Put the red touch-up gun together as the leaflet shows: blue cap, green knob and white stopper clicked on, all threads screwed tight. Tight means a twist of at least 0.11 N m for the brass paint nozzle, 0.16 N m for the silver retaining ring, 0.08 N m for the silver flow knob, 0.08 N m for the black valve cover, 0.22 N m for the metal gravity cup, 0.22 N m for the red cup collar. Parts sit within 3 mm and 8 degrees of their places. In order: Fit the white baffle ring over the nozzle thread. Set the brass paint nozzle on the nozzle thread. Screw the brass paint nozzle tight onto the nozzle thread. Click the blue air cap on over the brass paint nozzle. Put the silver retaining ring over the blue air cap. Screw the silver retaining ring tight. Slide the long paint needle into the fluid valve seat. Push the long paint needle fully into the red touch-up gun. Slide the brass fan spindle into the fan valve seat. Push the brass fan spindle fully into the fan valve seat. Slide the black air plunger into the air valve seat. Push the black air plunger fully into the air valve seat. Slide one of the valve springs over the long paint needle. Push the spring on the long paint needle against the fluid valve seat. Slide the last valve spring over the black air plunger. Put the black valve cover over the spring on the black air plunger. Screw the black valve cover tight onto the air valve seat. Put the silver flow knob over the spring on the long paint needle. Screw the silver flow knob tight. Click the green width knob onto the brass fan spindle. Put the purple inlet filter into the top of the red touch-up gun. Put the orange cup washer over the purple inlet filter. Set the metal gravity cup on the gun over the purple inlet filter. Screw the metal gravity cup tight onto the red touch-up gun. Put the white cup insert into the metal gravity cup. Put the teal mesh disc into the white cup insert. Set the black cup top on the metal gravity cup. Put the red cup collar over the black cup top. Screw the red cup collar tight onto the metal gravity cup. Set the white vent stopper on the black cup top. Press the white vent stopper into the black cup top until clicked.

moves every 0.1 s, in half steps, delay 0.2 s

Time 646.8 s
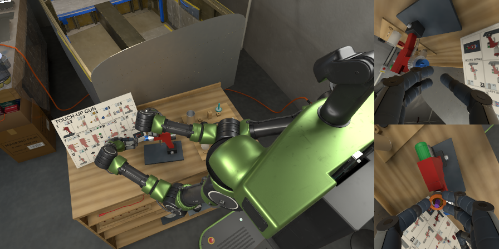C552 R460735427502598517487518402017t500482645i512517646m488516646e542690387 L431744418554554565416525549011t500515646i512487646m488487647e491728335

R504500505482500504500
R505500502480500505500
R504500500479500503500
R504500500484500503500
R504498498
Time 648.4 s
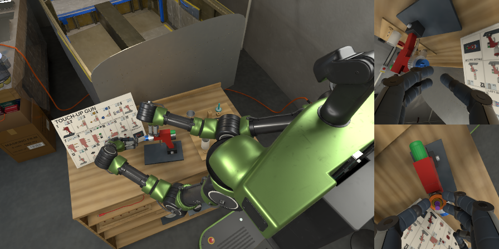C552 R459737427499600501487500401017t500482645i512517646m488516646e543689391 L431744418554554565416525549011t500515646i512487646m488487647e491728335

R504504500
hold
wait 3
Rt500508497i500493497m500492497
R505498498t500501500i500499500m500499500
Rt500499500i500501500m500501500
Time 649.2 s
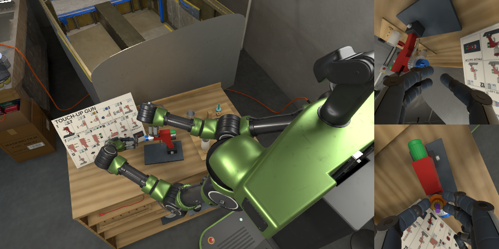C552 R459738427499600500487500401017t500482645i512517646m488516646e543689391 L431744418554554565416525549011t500515646i512487646m488487647e491728335

Rt500498500i500502500m500503500
Rt500497500i500503500m500504500
Rt500497500i500503500
Ri500503500
Rt500498500i500503500m500503500
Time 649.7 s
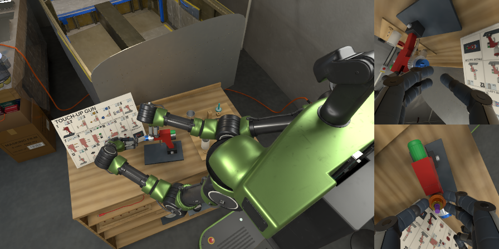C552 R460738427499600500487500401024t500478645i512520646m488520646e543689391 L431744418554554565416525549011t500515646i512487646m488487647e491728335

Rt500498500
hold
Rm500502500
Ri500501500
R504494500
R504486500
R504476500
R504466498
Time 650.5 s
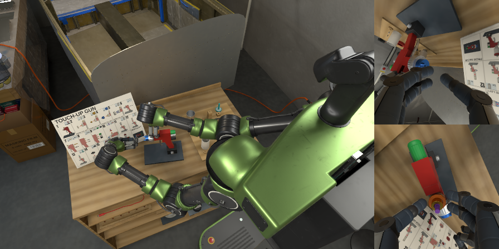C552 R460738427499600500487500401031t500475645i512524646m488524646e543689391 L431744418554554565416525549011t500515646i512487646m488487647e491728335

R504466498
R504476498
hold
hold
hold
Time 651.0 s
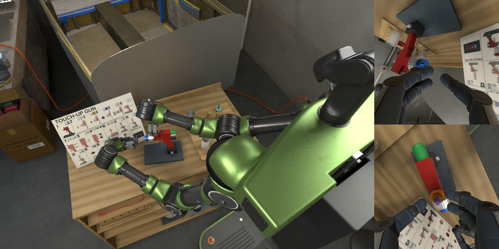C552 R460733427499600501487500401032t500475645i512524646m488524646e542688391 L431744418554554565416525549011t500515646i512487646m488487647e491728335

R507472501499500498500t500496500i500504500m500503500
R512450508t500488500i500512500m500512500
R534442531498500496500t500488500
R558458557497498493500
R584486585495496489500
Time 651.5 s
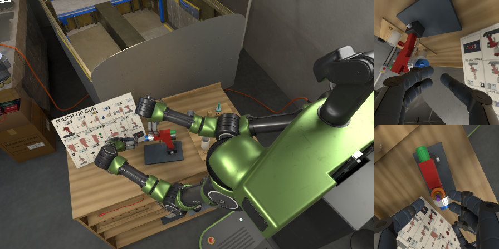C552 R461727428500600500487500401049t500466645i512532646m488532646e542688392 L431744418554554565416525549011t500515646i512487646m488487647e491728335

R600512600494492487500
R607530608493490490500
R607540608495486494500
R607544608496484495500
R605546608497480499500
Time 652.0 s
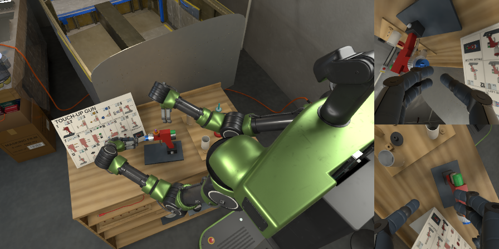C552 R480729448507600496493497400056t500463645i512536646m488536646e552698402 L431744418554554565416525549011t500515646i512487646m488487647e491728335

R602550610499476503500
R596554612501472508500
R582562606505470511500
R564572594507472515500
R541580563508480512500
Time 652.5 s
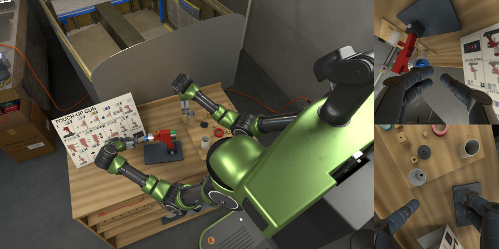C552 R500740471506600497510496401056t500463645i512536646m488536646e568710410 L431744418554554565416525549011t500515646i512487646m488487647e491728335

R522584534
R509574511503496503500
R503558501
R502536499
hold
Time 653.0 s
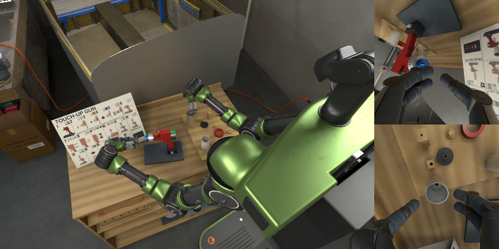C552 R505756480501600500520500402056t500463645i512536646m488536646e576716411 L431744418554554565416525549011t500515646i512487646m488487647e491728335

hold
hold
hold
hold
hold
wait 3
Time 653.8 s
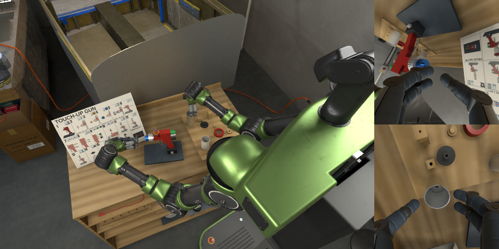C552 R504758480501600500519500402056t500463645i512536646m488536646e576716410 L431744418554554565416525549011t500515646i512487646m488487647e491728335

R501510497
R501520497499500503500
R500530496
R501532497
R502530499
R502526499
R502520499
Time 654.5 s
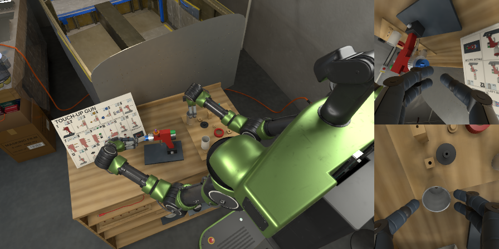C552 R504763479500600500520500402056t500463645i512536646m488536646e576717410 L431744418554554565416525549011t500515646i512487646m488487647e491728335

R504516498
hold
hold
hold
hold
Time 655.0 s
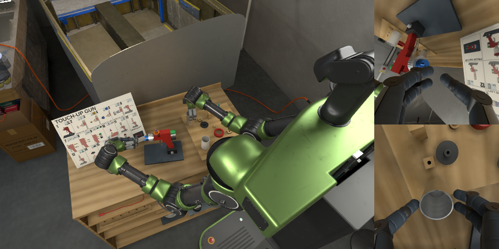C552 R504767479500600500519500402056t500463645i512536646m488536646e577717410 L431744418554554565416525549011t500515646i512487646m488487647e491728335

Rt500505500i500495500m500495500
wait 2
Rt500504500i500496500m500495500
Ri500499500m500498500
Rt500509498i500494499m500494499
Rt500514496i500490498m500490498
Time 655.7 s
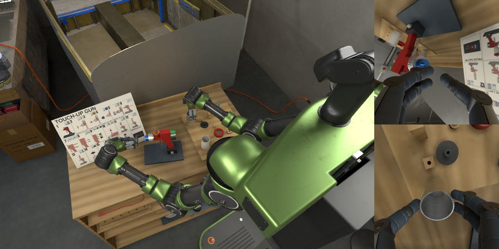C552 R504767479500600500519500402047t500467645i512531646m488531646e577717410 L431744418554554565416525549011t500515646i512487646m488487647e491728335

Rt500514496m500489498
Rt500514497i500488498m500487498
Rm500487497
hold
Rt500514497
hold
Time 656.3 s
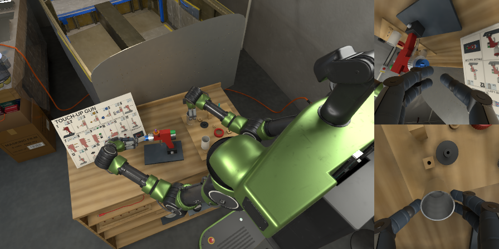C552 R504767479500600500519500402044t500469645i512530646m488531646e577717410 L431744418554554565416525549011t500515646i512487646m488487647e491728335

hold
R502474499
R499450494501498497500
R488426477499490487500
R471416456498482475500
R444412433495472469500
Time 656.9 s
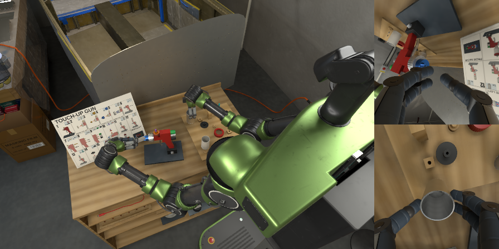C552 R504761478502600500521499402044t500469645i512530646m488531646e576716410 L431744418554554565416525549011t500515646i512487646m488487647e491728335

R423410421496466471500
R411406413495462480500
R409402414495462489500
R413396414495462498500
R418392414493464503500
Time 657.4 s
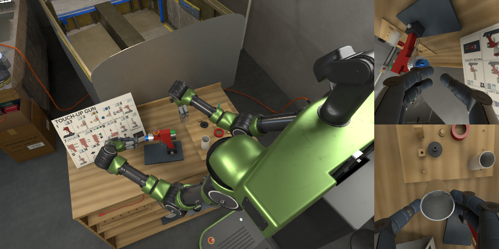C552 R488743463519598500542492410044t500469645i512530646m488531646e560705407 L430745418554554565416525549011t500515646i512487646m488487647e491728335

R422388414494464507500
R424384413494464511500
R430384411495462513500
R436382410494460516500
R444386409495460518500
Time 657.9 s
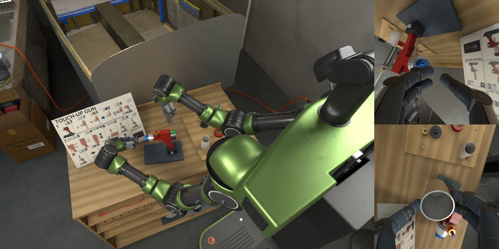C552 R471720445515599501565491425044t500469645i512530646m488531646e550695402 L431744418554554565416525549011t500515646i512487646m488487647e491728335

R452398412496462520500
R462438425497468517500
R475480443498474514500
R486518464
R497534484498492505500
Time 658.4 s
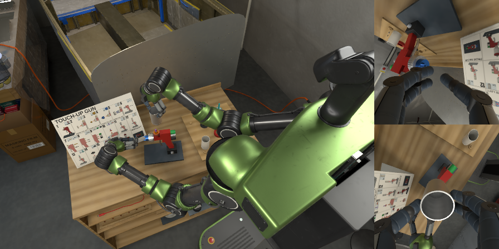C552 R460703428503600501583498444044t500469645i512530646m488531646e545691397 L431744418554554565416525549011t500515646i512487646m488487647e491728335

R502530495
hold
hold
hold
hold
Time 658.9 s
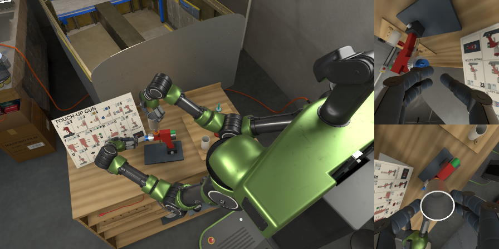C552 R459708426501600500585499447044t500469645i512530646m488531646e547694396 L431744418554554565416525549011t500515646i512487646m488487647e491728335

R505500498501500502500
R508504499502500504500
R510506498504500505500
R512508497505500506500
R513508494505500506500
R513510494505500506500
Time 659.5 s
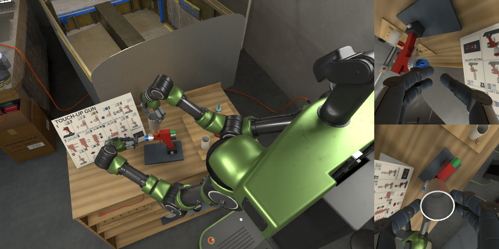C552 R460709426498600501585502447044t500469645i512530646m488531646e549697395 L431744418554554565416525549011t500515646i512487646m488487647e491728335

R511510495505500506500
R511512495505500506500
R511510495503500507500
R513510494503500507500
R513508494502500505500
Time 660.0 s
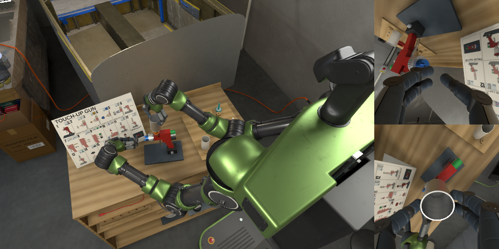C552 R461712425494600505585508447044t500469645i512530646m488531646e552702394 L431744418554554565416525549011t500515646i512487646m488487647e491728335

R509508496
R505508498
hold
R502504499
R500502500
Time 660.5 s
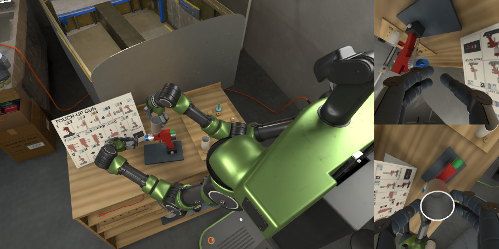C552 R463714425491599506584511447044t500469645i512530646m488531646e554705393 L431744418554554565416525549011t500515646i512487646m488487647e491728335

R499502503
R497500503
R497502503
R497502503
R497502503
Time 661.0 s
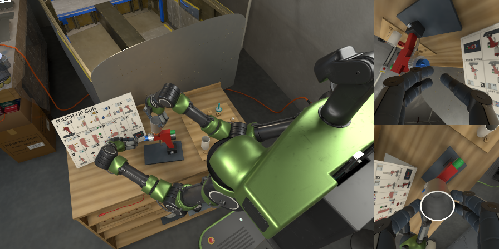C552 R462714425491599506584510447044t500469645i512530646m488531646e554704393 L431744418554554565416525549011t500515646i512487646m488487647e491728335

R494502505498500496500i500488497
R491502509496500491500
R491504509492500486500
R491502509491500484500
R495498504492500488500
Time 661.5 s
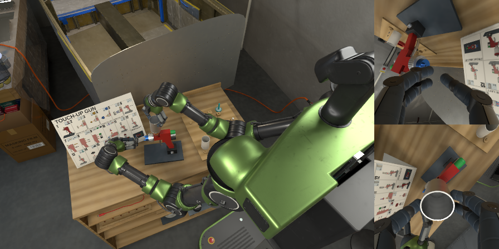C552 R460715426496600504585505447044t500469645i512530646m488531646e551700394 L431744418554554565416525549011t500515646i512487646m488487647e491728335

R502498499495500494500
R505500498
R505504498
hold
R505504498499500498500
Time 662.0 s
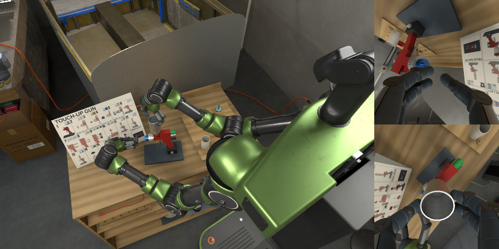C552 R459716427501600500585499447044t500469645i512530646m488531646e549697396 L431744418554554565416525549011t500515646i512487646m488487647e491728335

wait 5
R505502498
hold
R505500498
R505500498500514500500
R505500498500538500500
R505500498502562499500
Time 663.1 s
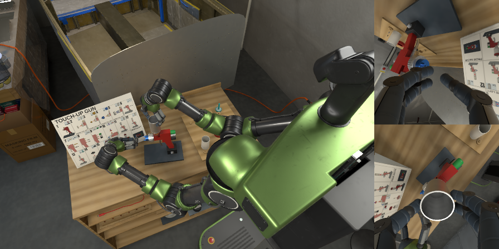C552 R459715427502600500585498447044t500469645i512530646m488530646e549696396 L431744418554554565416525549011t500515646i512487646m488487647e491728335

R504500498502574499500
R504500500502580499500
R504500500502580499500
R504500500502580499500
R504500500502580499500
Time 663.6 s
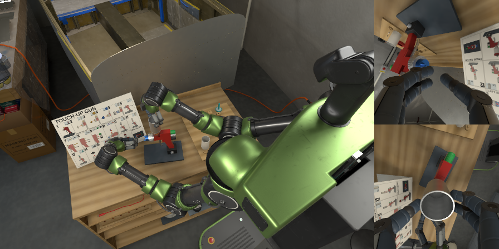C552 R459716427502600499553499415044t500469645i512530646m488530646e545692393 L431744418554554565416525549011t500515646i512487646m488487647e491728335

R504500500502566499500
R504500500502542499500
hold
hold
hold
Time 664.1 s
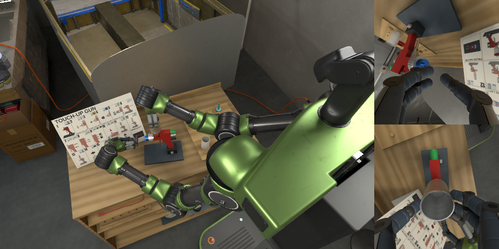C552 R459716427502600500510500401044t500469645i512530646m488530646e541686392 L431744418554554565416525549011t500515646i512487646m488487647e491728335

hold
R504496500
R504492500
hold
R504492500
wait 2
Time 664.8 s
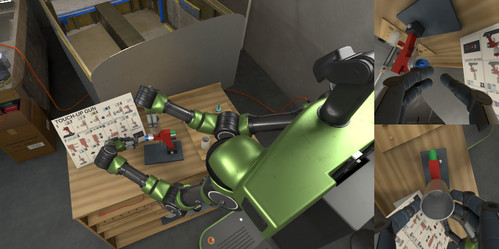C552 R459715427502600500509499400044t500469645i512530646m488531646e541686392 L431744418554554565416525549011t500515646i512487646m488487647e491728335

hold
R505496498
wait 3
R504496500t500508499i500493499m500493499
R504494500500494500500t500501500i500499500m500499500
R504494500498468501500t500499500i500501500m500501500
R504494500498438501500t500498500i500502500m500502500
R504496500498414501500t500497500i500503500m500503500
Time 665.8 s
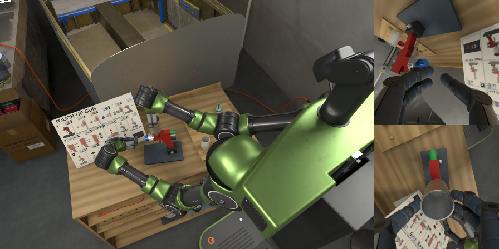C552 R459715427502600500514499401046t500468645i512531647m488532647e541686392 L431744418554554565416525549011t500515646i512487646m488487647e492728335

R504498500498404501500t500496500i500504500m500504500
R502500499498400501500m500503500
R502500499498406501500
R502498499499432503500i500502500
Rt500499500m500501500
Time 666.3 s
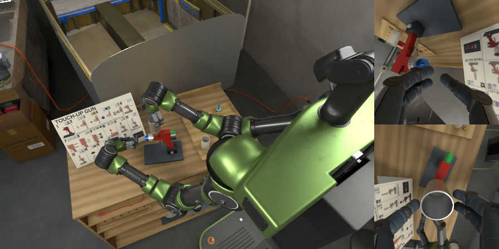C552 R459715427503600500571498430055t500463645i512535646m488536646e547695394 L431744418554554565416525549011t500515646i512487646m488487647e491728335

hold
R504498498500498500500
hold
hold
R504502498501500502500
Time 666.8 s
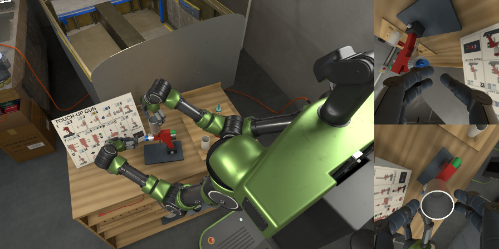C552 R459715427502600500582498442056t500463645i512536646m488536646e548696395 L431744418554554565416525549011t500515646i512487646m488487647e491728335

R502506499
hold
R502504499499500503500
R504500498
hold
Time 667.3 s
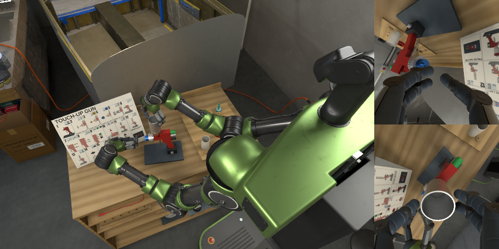C552 R459716427501600500582499442056t500463645i512536646m488536646e548697395 L431744418554554565416525549011t500515646i512487646m488487647e491728335

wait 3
Rt500505500i500495500m500495500
R504498498500502500500
Rt500505500m500495500
R504498498500508500500t500501500i500499500m500499500
R504498498502532499500t500504500i500497500m500497500
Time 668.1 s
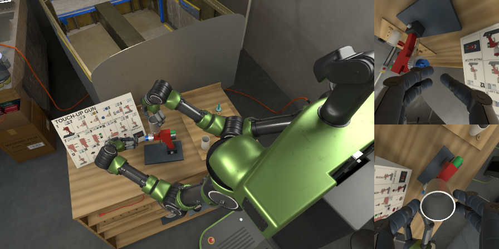C552 R459716427501600499581499442049t500467645i512533646m488533647e549697395 L431744418554554565416525549011t500515646i512487646m488487647e491728335

R504498498502562499500t500508498i500494499m500493499
R504498498502584499500t500512497i500491498m500490498
R504498500501596502500
R504498500501600502500t500513497i500490498m500490498
R504498500503600501500
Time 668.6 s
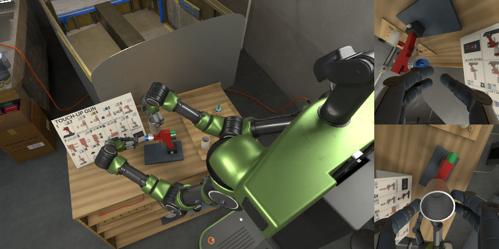C552 R459716427501600499557499418044t500469645i512531646m488531646e546693393 L431744418554554565416525549011t500515646i512487646m488487647e491728335

R504496498502600499500
R504496498502600499500
R504496498502600499500
R504496498502596499500
R504496500502568499500
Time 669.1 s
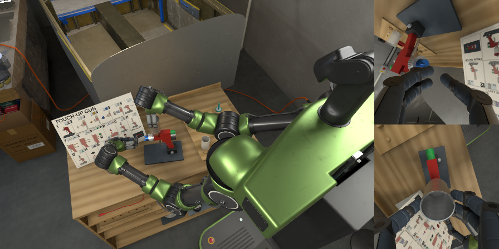C552 R459716427501600499488499401044t500469645i512531646m488531646e539680392 L431744418554554565416525549011t500515646i512487646m488487647e491728335

hold
R504496500501512502500
hold
hold
R504496498500500500500
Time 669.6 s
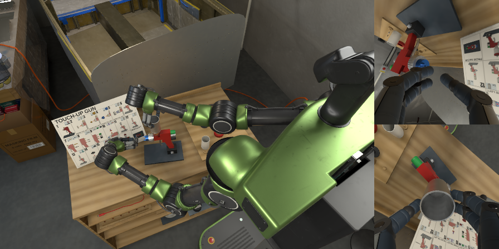C552 R459716427501600500453500412044t500469645i512531646m488531646e535671393 L431744418554554565416525549011t500515646i512487646m488487647e491728335

hold
hold
hold
R504496498500498500500t500510498i500492499m500492499
R504496498500490500500t500504499i500497499m500496499
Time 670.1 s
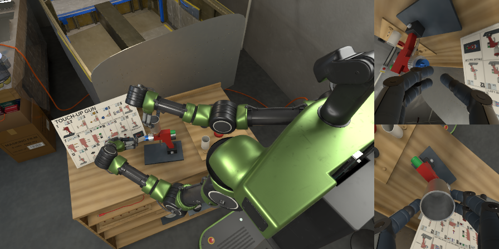C552 R459716427501600500452500412044t500469645i512531646m488531646e535670393 L431744418554554565416525549011t500515646i512487646m488487647e491728335

R502498499500458500500t500499500i500501500m500501500
R502498499500422500500t500498500i500502500m500502500
R504498498500392500500t500497500i500503500m500503500
R506498499500380500500t500497500i500504500m500505500
R506498499501376502500t500497500m500504500
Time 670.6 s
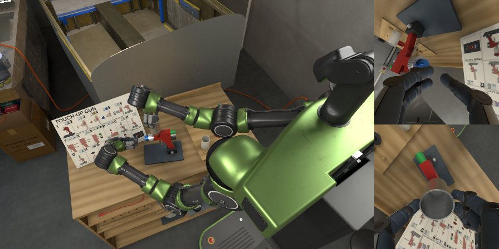C552 R459716427501600499486500401049t500466645i512533646m488532646e539680392 L431744418554554565416525549011t500515646i512487646m488487647e491728335

R504498500501374502500i500502500
R504498500501374502500t500498500i500501500
R504498500500380500500
R504498500500414500500
R503498501
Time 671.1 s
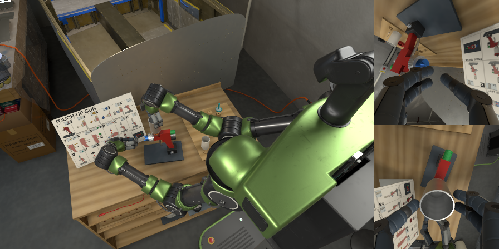C552 R459716427501600500569499427055t500463645i512536646m488536646e547696394 L431744418554554565416525549011t500515646i512487646m488487647e491728335

Ri500501500
hold
hold
hold
hold
hold
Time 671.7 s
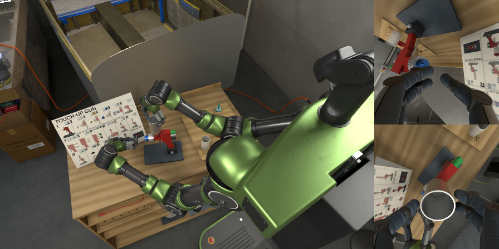C552 R459716427501600500582499442056t500463645i512536646m488536646e549697395 L431744418554554565416525549011t500515646i512487646m488487647e491728335

R506498499
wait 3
Rt500504500i500496500m500496500
R504498500500502500500t500505500i500495500m500495500
hold
R504498500500508500500t500504500i500495500m500496500
R504498498501532502500t500502500i500499500m500498500
